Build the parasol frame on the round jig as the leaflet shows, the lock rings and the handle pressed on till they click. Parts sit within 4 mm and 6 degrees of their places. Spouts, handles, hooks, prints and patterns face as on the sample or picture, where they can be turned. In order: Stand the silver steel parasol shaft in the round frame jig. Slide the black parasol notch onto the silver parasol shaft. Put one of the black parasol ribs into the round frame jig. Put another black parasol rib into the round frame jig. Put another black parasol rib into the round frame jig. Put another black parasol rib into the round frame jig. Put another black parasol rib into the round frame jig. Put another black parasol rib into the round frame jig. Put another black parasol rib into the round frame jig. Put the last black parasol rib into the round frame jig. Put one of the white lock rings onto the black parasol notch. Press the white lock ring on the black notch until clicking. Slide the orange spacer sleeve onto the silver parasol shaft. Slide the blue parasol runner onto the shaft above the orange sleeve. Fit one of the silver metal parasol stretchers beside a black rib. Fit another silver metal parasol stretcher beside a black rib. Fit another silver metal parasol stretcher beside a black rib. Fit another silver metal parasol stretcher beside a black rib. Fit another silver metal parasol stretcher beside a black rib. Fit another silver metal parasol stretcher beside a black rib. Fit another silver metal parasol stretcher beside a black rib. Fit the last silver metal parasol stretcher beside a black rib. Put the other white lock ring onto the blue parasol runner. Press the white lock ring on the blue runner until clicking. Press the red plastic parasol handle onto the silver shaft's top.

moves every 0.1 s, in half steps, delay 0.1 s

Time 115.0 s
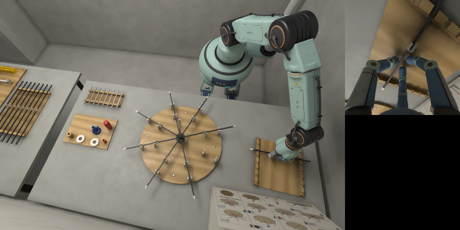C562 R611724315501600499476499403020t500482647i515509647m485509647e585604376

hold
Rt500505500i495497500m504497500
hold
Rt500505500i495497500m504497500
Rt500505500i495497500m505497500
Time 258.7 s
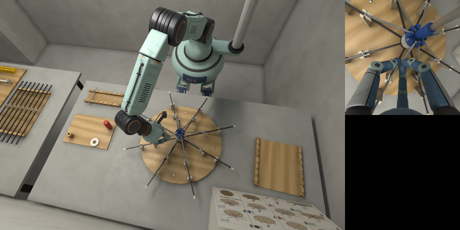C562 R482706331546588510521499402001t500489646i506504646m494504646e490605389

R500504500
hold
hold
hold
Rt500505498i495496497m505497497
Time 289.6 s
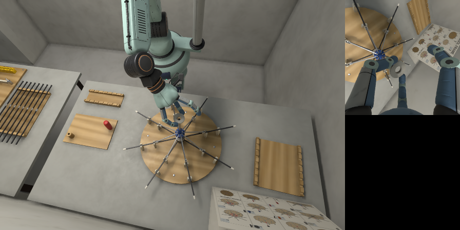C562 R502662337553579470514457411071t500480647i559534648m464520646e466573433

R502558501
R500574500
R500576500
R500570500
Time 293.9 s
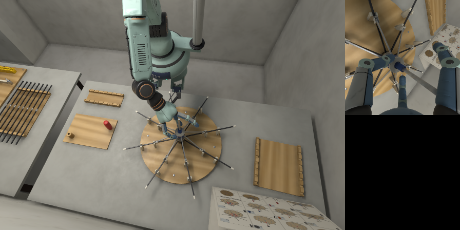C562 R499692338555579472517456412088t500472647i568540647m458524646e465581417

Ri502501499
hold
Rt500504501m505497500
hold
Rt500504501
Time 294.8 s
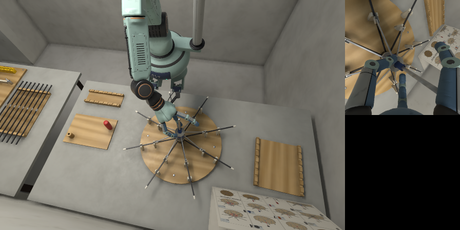C562 R499692338555578472518456412080t500479648i571541646m465520646e465581417

Rt500507499m504498501
Rt500507499m504498501
Rm504497500
Rm505497499
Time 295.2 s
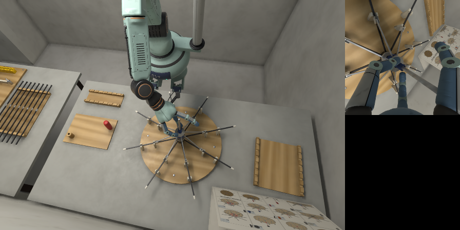C562 R499692338555578472518456412072t500487647i571541646m469518647e465581417

hold
hold
R500506500m502499500
R500512500
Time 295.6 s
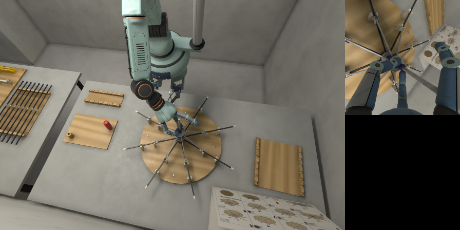C562 R499692338555578472518456412068t500488647i571541646m473516646e465581417

R500516500501502498500
R503518500500506500500
R505520496500508500500
R508522496502510501500t500497501m499499501
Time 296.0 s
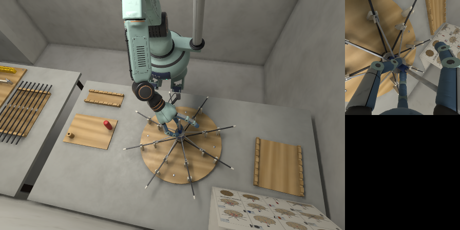C562 R499694338555578470515456412065t500491645i571541646m475517646e465582416

R508526496502512501500t500492503m496496501
R508530496502512501500t500488505m496496501
R511532496503510500500t500488506m495496502
R512536494503510500500t500488506m495497502
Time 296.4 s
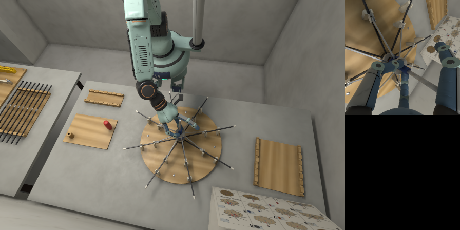C562 R500696338552578465508455411061t500496642i571541646m480520644e466582416

R510538493503508500500
R510538493
Rt500488506m493497502
R507532490506500499500m493498503
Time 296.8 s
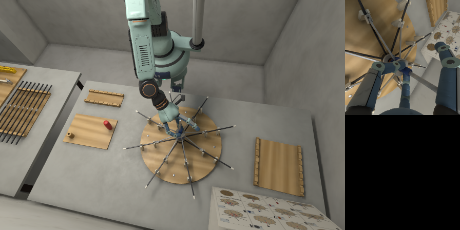C562 R501697338550578462504454411058t500499639i571541646m483522643e466582416

R505522494t500488507m493498503
R501506496t500488507m494497503
R497488500
R493470502t500488506m493498502
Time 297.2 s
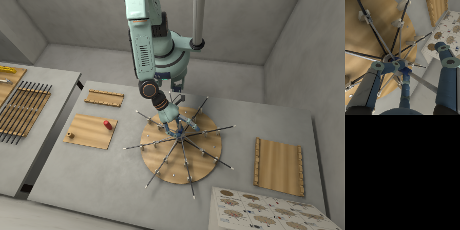C562 R500696337550578463503456410060t500496640i571541646m482521643e466582416

R495466504m495496502
R498474503t500496502m496496502
R500486500t500498501
hold
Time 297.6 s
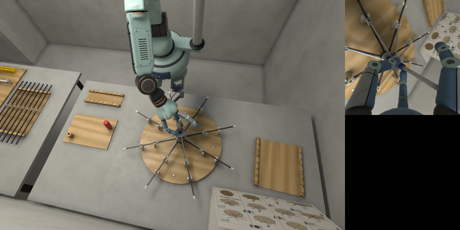C562 R499690338550578464503456410069t500486646i571541646m475517646e466579421

hold
Rm500499500
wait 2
R500504500500498500500
R500506500500496500500
R498510499502492501500
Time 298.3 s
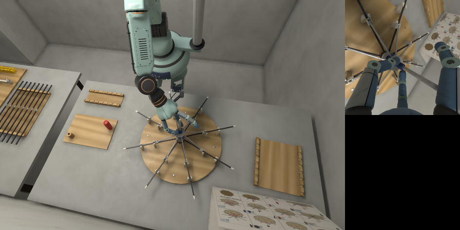C562 R500691338551578464504456410069t500485646i571541646m474515647e466579421

R498512499502488501500
R498514499500486500500
R500514500500486500500
R501514498499490502500
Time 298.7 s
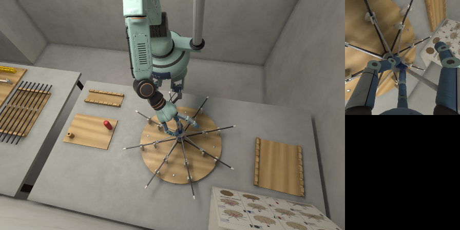C562 R499693338553579469511457410069t500485646i571541646m474515647e465581417

R501514498500494500500
R500510500500502500500t500496502
R500508500502508501500t500493503m498498500
R501508498502512501500t500492503m497496500
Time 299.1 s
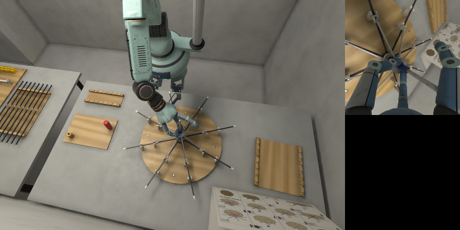C562 R499694338554579470515456411067t500488645i571541646m475517646e465582416

R503508500500512500500t500491503m496496500
R503508500500510500500t500491504m495496501
R501508498500508500500t500491504m494497502
R501508498
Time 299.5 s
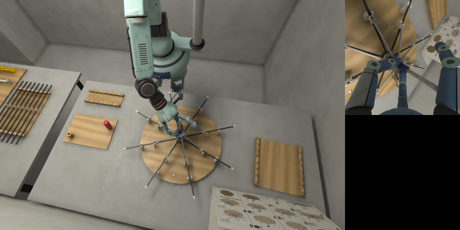C562 R500694338551579466508457410067t500486645i571541646m475515646e466581417

hold
R503498500
R503488500m497501500
R501482498t500492503m497503500
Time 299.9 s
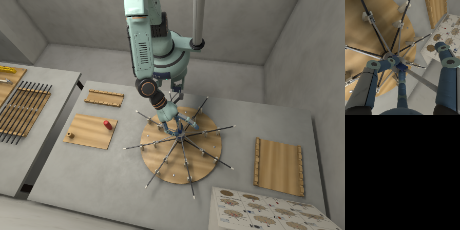C562 R500693338551579465507456410071t500482647i571541646m473513647e466581418

R500482500t500495502m501503499
R500488500t500497501m501501500
hold
Rm501499500
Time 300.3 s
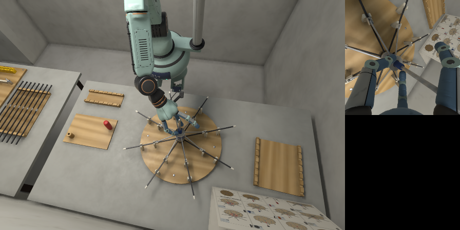C562 R500691338551579465506457410076t500476649i571541646m473516647e466579420

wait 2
R486480509
R469462521
R440462540
R412470546
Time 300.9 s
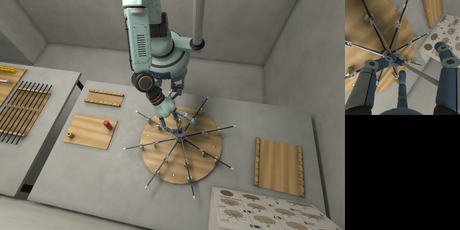C562 R497686340551579465506456410076t500475649i571541646m473515647e465577424

R395484533
R392500514
R411508498
R439512494
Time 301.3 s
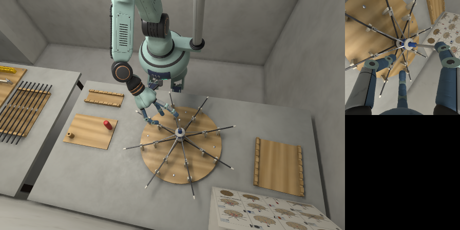C562 R476682347551579465506456410076t500475649i571541646m473515647e460575430

R469508494
hold
hold
R500500500
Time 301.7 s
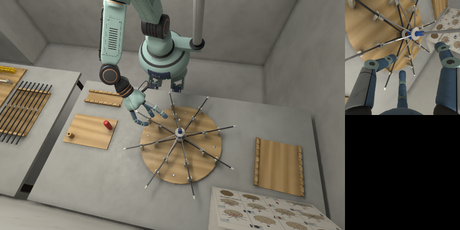C562 R467684346551579465507456410076t500475649i571541646m473515647e457576428

hold
Rt500492502m494504502
Rt500473503m480512504
Rt500457500m465520502
Rt500456496m463521498
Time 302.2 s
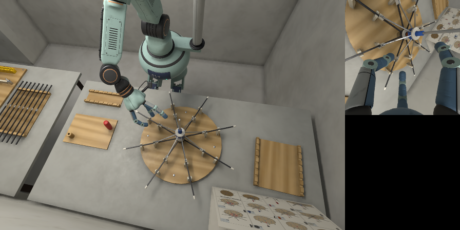C562 R467684346551579465507457410088t500465652i571541646m467519649e458576428

Rt500468494m474515496
Rm487508496
hold
hold
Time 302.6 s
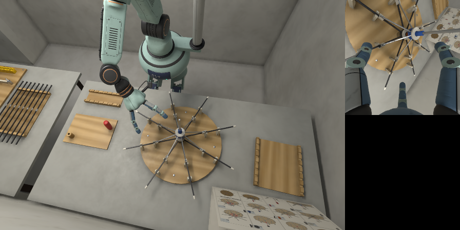C562 R467684346551579465507457410142t500419647i571541646m431540648e458576428

R485504504502498504500t500506500i494496500m504497499
R466506505503496510500t500513500i489493501m510494500
R445510506504492518500i489494500m510494500
R430514510506488522500t500509500i490494500m510494500
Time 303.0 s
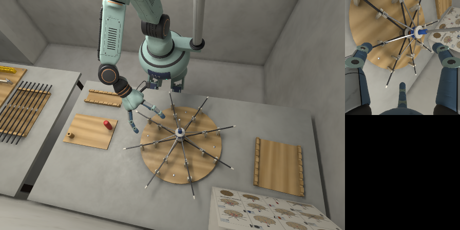C562 R464685347549581467509458410135t500424647i565537647m434538647e457576428

R424516510506486525500t500506500i490495500m510495500
R422516511508486526500t500505500i490494500m510495500
R419516511509488527500t500505500i490494500m510494500
R420516510509488527500t500507500i490494500m510494500
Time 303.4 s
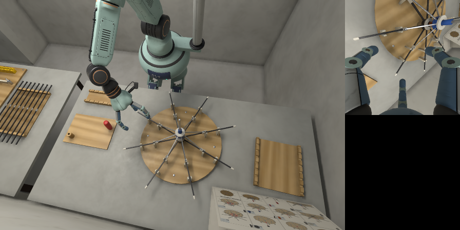C562 R450688349538589474523464410112t500434647i554531647m446532647e454578426

R420516510511486526500t500508500i490494500m510494500
R420516510511484526500t500509500i490494500m510494500
R420516510511484526500t500508500i490494500m510494500
R422518511512486524500t500509500i489494500m510494500
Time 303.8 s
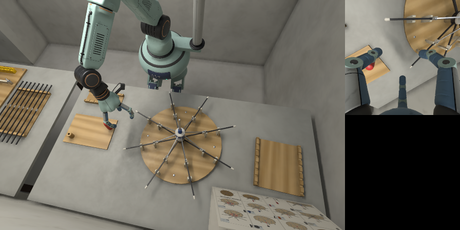C562 R429692352521597485540478411084t500444647i541523647m459524647e450580422

R422518511512486524500t500508500i489494500m511494500
R423522509510486523500t500511500i491495500m510494500
R438530509510488517500t500512500i495497500m505497500
R455540506508490513500t500512500i497498500m504498500
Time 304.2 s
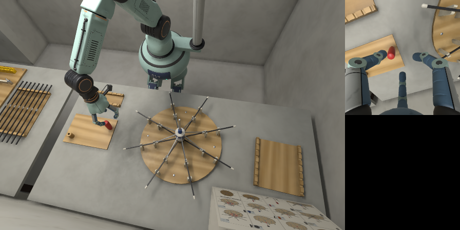C562 R412696355505600495552493415058t500455647i528516647m471517647e446584418

R478538503t500506499m502499499
R493530500502500504500t500504498i494496498m507496498
R500516500t500506500i499500500m501499500
Rt500504500i496498499m504498499
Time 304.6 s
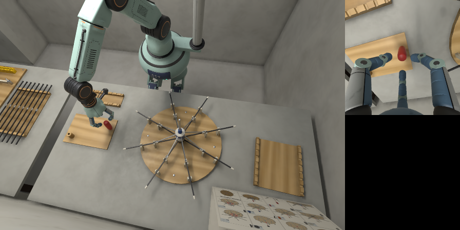C562 R406704355500600499556499417045t500466646i525514646m475514646e443588414

Rt500507498i492496497m508496497
Rt500501500i502501500m498501500
hold
Rm494503502
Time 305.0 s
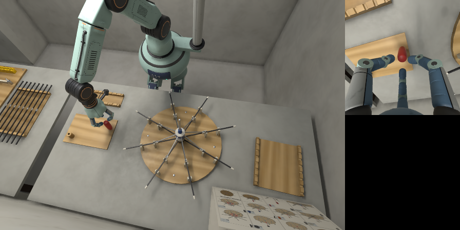C562 R406704355499600499556500417032t500472645i519511645m481511644e443588414

Ri503502501
hold
R500502500
R498512499500498500500
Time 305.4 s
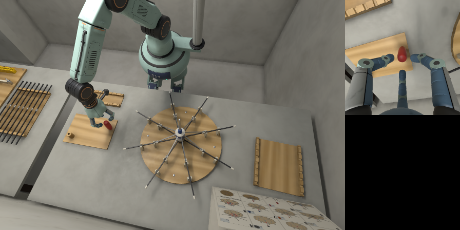C562 R406704355499600499556500417042t500471646i525514646m475514646e443588414

R498526499498498499500
R498542499
R499552502
R500546500
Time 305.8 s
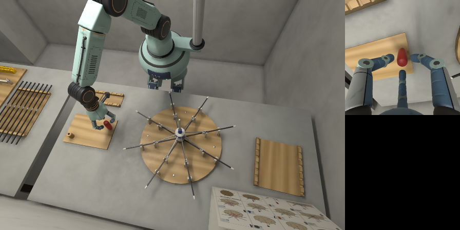C562 R405711355500600499556499417042t500471646i525514646m475514646e441591411

R500530500
R500514500
hold
hold
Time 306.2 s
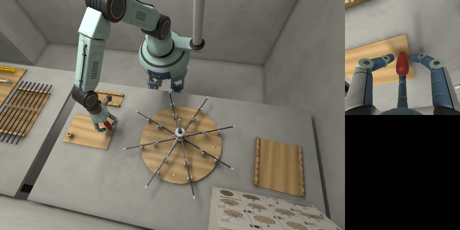C562 R405717355500600499556499417042t500471646i525514646m475514646e439594408

hold
Rt500505500i496498500m504498500
hold
Rt500505500i496498500m504498500
Rt500505500i496498500m504498500
Rt500505500i496498500m504498500
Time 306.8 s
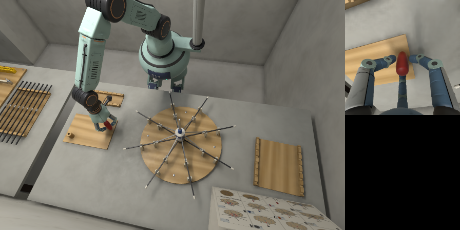C562 R405717355500600499556499417033t500476646i521512646m479512646e439594408

Rt500505500i496497500m504498500
Rt500505500i496497500m504497500
Rt500499500i499499500m499500500
Rt500513494i483490491m517490491
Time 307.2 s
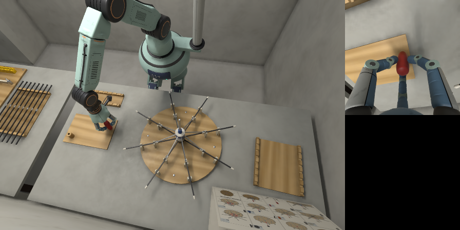C562 R405717355500600498556499417025t500480647i518511647m482511647e439594408

Rt500527484i468482476m532481476
Rt500531480i464479470m537479470
Rt500525485i471483478m530482478
hold
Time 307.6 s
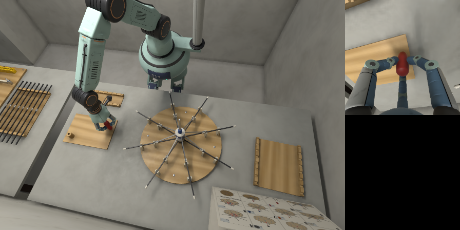C562 R405717355500600499556499417021t500482646i516510646m484510646e439594408

hold
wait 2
R500488500
R500466500
R511438498
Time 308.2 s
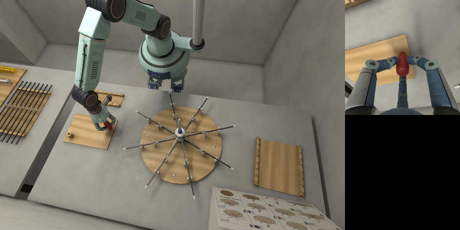C562 R405716355500600499556499417021t500482646i516510646m484510646e439593409

R529416495
R554412488
R578422484t500526484i469481476m532480475
R596432480t500529482i466479472m535478471
